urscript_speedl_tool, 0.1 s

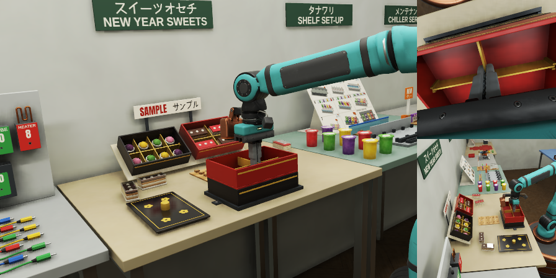R 117 313 1052, 0 100 0, -84 0 -54, 2. Camera 1246, -1 22 98, 100 7 0

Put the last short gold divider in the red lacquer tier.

speedl(in_tool([0.001, -0.001, 0.021, 0.00, 0.00, 0.00]), a=5)
rq_move(254)
